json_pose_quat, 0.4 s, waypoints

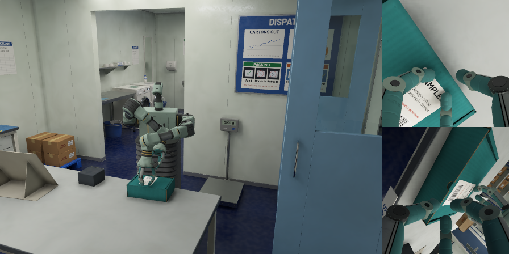R 464 44 919, 73 -13 -67, 66 -11 74, 19, tips 0 -18 146, 15 8 146, -15 9 146. L 655 13 896, 25 -6 -97, 94 -21 25, 36, tips 0 26 146, 23 -12 147, -24 -12 147. Base. Camera 2099 329 1619, -96 -4 -26, -5 100 1
{"right": {"position": [0.464, 0.044, 0.919], "rotation": [0.311, 0.698, 0.590, 0.262], "gripper": 0.019, "thumb": [0.000, -0.018, 0.146], "index": [0.015, 0.008, 0.146], "middle": [-0.015, 0.009, 0.146]}, "left": {"position": [0.655, 0.013, 0.896], "rotation": [0.102, 0.773, 0.621, 0.078], "gripper": 0.036, "thumb": [0.000, 0.026, 0.146], "index": [0.023, -0.012, 0.147], "middle": [-0.024, -0.012, 0.147]}, "base": [0.000, 0.000, 0.000]}

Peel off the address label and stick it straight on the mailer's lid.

{"right": {"position": [0.465, 0.044, 0.919], "gripper": 0.020, "index": [0.015, 0.009, 0.146]}, "left": {"position": [0.649, 0.014, 0.893], "rotation": [0.104, 0.773, 0.620, 0.078], "gripper": 0.041, "index": [0.030, -0.013, 0.149], "middle": [-0.023, -0.013, 0.147]}}
